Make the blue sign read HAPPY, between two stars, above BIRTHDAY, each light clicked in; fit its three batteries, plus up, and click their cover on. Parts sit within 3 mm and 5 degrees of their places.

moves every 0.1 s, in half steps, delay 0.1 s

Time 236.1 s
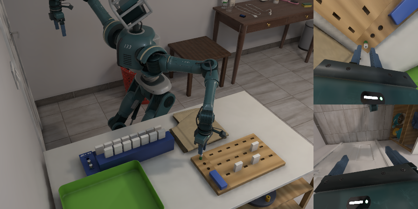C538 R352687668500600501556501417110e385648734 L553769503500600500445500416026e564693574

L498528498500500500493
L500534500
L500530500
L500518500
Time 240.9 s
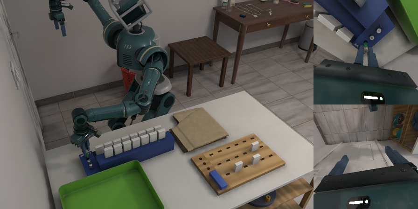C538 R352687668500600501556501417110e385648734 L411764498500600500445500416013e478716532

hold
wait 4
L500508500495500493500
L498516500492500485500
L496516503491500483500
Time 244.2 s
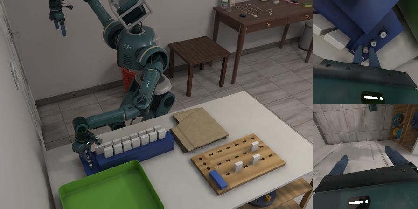C538 R352687668500600501556501417110e385648734 L412775498501600501445501416020e477721533

L504418499
L512402498498502500500
L539410492498504498500
L569430487500506498530
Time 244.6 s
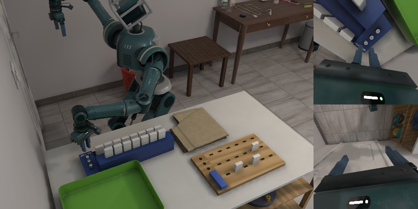C538 R352687668500600501556501417110e385648734 L413757498501600499444500417020e479715531

L592462482500508498500
L604486480498510498500
L608498481497512496500
L608500481497512496500
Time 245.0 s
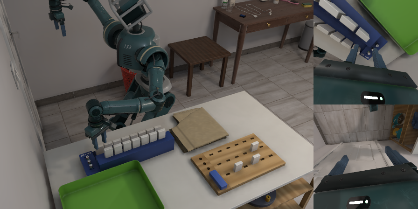C538 R352687668500600501556501417110e385648734 L434750494502600498439500421046e495711529

L606500482498510498500
L608500479498510498500
L610502481497510496500
L608502481497510496500
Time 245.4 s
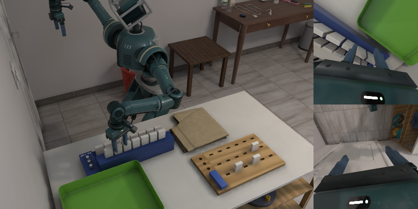C538 R352687668500600501556501417110e385648734 L455750490503600496433499425050e516708532

L608500481498510498500
L608498479498510498500
L610500479497510496500
L608500479498510498500
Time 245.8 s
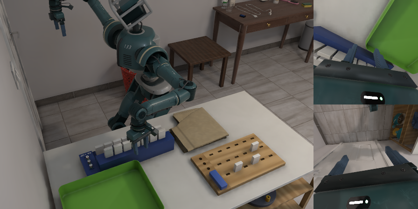C538 R352687668500600501556501417110e385648734 L482750486505600493427499432050e533702539

L608500481498510498500
L608500481497510496500
L608500481497510496500
L608500479498510498500e533482533
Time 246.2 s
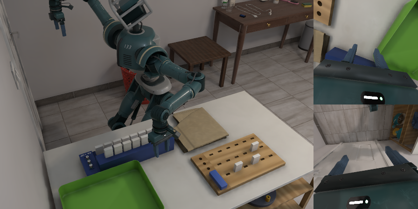C538 R352687668500600501556501417110e385648734 L506750481506599491422499437050e544695547

L608500479498512498500e529492530
L606500480497512496500
L606500482497510496500
L610500481495510497500
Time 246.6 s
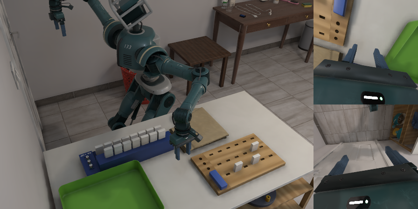C538 R352687668500600501556501417110e385648734 L530750477507599489417500444050e550693553

L608500481496510499500
L608502479498510498500
L604512480497510496500
L596530481497510496500
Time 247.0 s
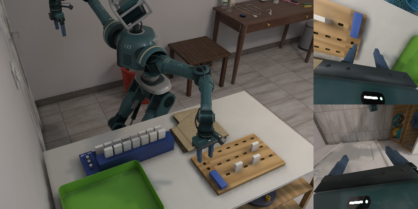C538 R352687668500600501556501417110e385648734 L554750473507599486413499451050e552692556

L569560487498508498500
L543584491
L519582495500502498500
L504562497
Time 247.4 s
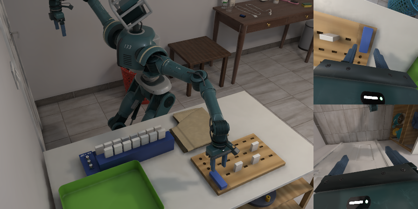C538 R352687668500600501556501417110e385648734 L567762471507599485411500454050e549696552

L498534500
hold
hold
L500500500
L500504500
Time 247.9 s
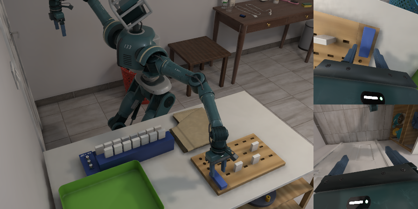C538 R352687668500600501556501417110e385648734 L567771471508599485411500455050e547699550

L500518500498500500500
L500532500498502500491
L500538498
L500536498
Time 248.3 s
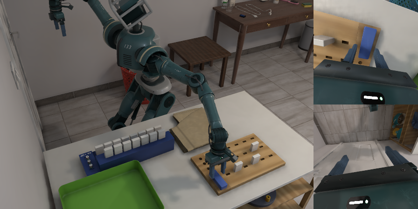C538 R352687668500600501556501417110e385648734 L568774471508598484411500455048e547699549

L500522500
hold
hold
L500500500500500500460
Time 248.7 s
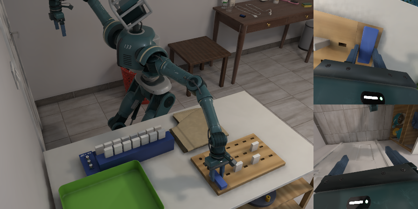C538 R352687668500600501556501417110e385648734 L568779470508598484410500456041e545701548

hold
hold
hold
L498496500e507502505
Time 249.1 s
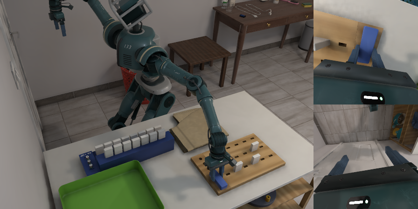C538 R352687668500600501556501417110e385648734 L568779470508598484410500456035e545701548

L498478500e512500510
L500452500
L502424502
L500404502
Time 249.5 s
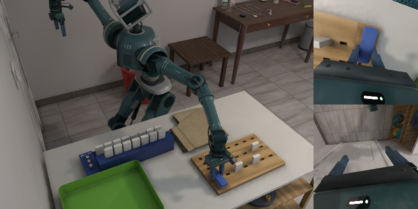C538 R352687668500600501556501417110e385648734 L567774470508598484410500456035e547700550

L494396501
L480400503
L453422507
L425446512
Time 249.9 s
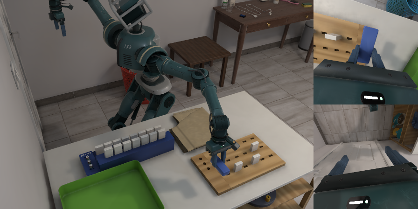C538 R352687668500600501556501417110e385648734 L565753471508598484410500456035e551694554

L405474515e510490513
L397492516e505498505
L395500514e497498496
L393504516e493500491
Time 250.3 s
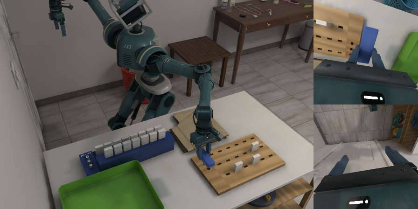C538 R352687668500600501556501417110e385648734 L547745474508598484410500456035e553691557

L393504516e490506487
L395502516
L395502516
L397502516
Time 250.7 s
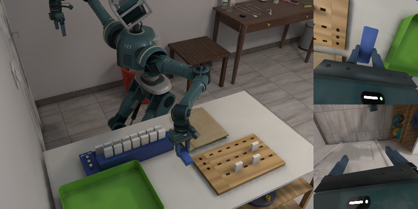C538 R352687668500600501556501417110e385648734 L523746477508598484410500456035e550692554

L395502516
L397502516
L397502516
L395502516
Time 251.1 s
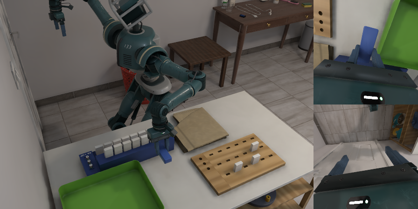C538 R352687668500600501556501417110e385648734 L500746480508598484410500456035e544695547

L397502516
L395502516
L395502516
L397502514
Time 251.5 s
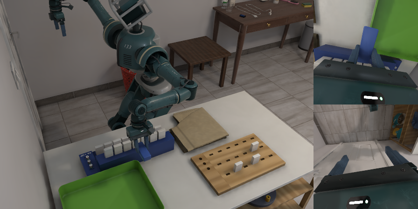C538 R352687668500600501556501417110e385648734 L477746484508598484410500456035e532702538

L395502516
L397502516
L397502516500500500500e414514479
L395502516e408510484
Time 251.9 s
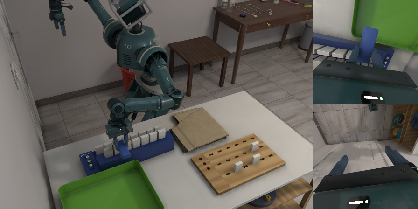C538 R352687668500600501556501417110e385648734 L454747487508598484410500456035e514710532

L395500516
L395504516
L399512516500500500500
L403524515
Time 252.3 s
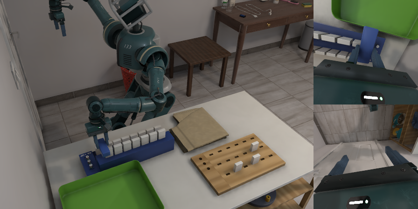C538 R352687668500600501556501417110e385648734 L431747491508598484410500455035e493712529

L425552512
L449576508
L476576504
L494560501
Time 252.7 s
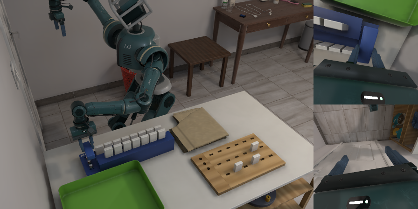C538 R352687668500600501556501417110e385648734 L415758493508598484411500455035e478716532

L502532500
hold
L500500500
hold
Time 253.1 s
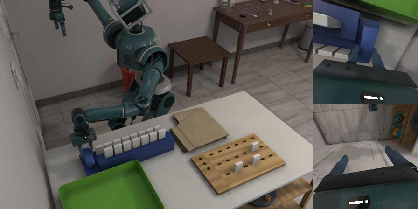C538 R352687668500600501556501417110e385648734 L414766493508598484410500455035e478719532

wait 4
L498512500498498498500
L498524502495498497500
L499530504493500497500
L499526504491500497500
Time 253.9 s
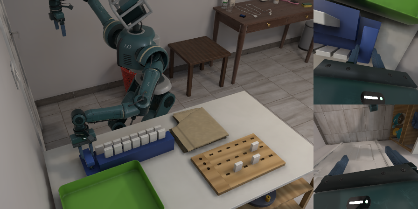C538 R352687668500600501556501417110e385648734 L414768494509598483411500455035e477720533

L498520502493500497500
L500516500
L501508496
L503504493
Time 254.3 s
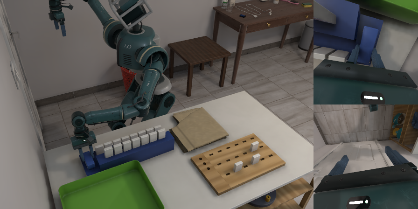C538 R352687668500600501556501417110e385648734 L413773494511597478411500455035e477722533

L501504496507500503500
L502508498513500506500
L500508498509500507500
L500506500
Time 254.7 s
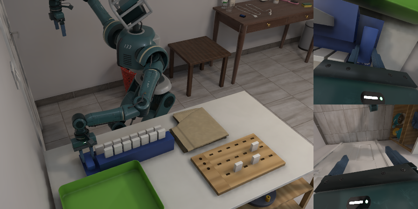C538 R352687668500600501556501417110e385648734 L414774493509598483411500455035e477722533

hold
hold
L502512500
L502518498
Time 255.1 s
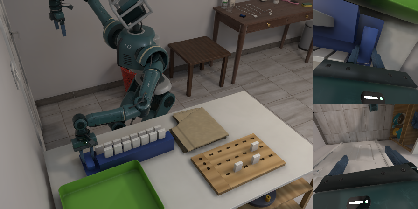C538 R352687668500600501556501417110e385648734 L414774493507598484411499455035e478722533

L502526498
L502532498502500498500
L502532498
hold
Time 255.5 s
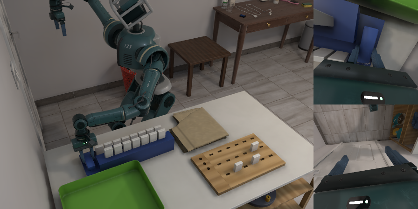C538 R353687669500600500556501417110e385648734 L414774494508598484411499455035e477722533

hold
L502516498
L500504500502500500510
L500500500502500500508
hold
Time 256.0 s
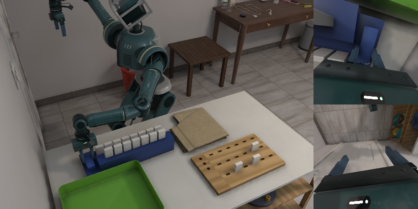C538 R352687668500600501556501417110e385648734 L414775493508598484411500455040e478722533

hold
L500494502
L502474502
L505450505500500500512
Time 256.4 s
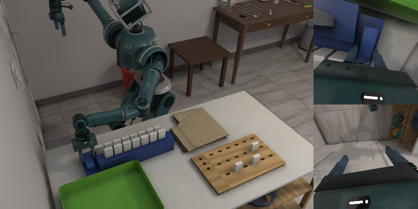C538 R352687668500600501556501417110e385648734 L414773494508598485411500455043e478722533

L522434527
L540426549
L549424557
L552424559e557468489
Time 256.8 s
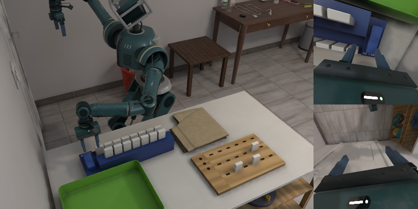C538 R352687668500600501556501417110e385648734 L418761499508598484411500455055e484718531

L554424562e559456491
L552432561e556446493
L540460547e544456497
L525490529
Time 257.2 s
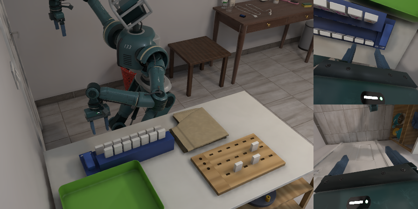C538 R352687668500600501556501417110e385648734 L429745512507598484411499455055e497709529

L512502514
hold
hold
hold
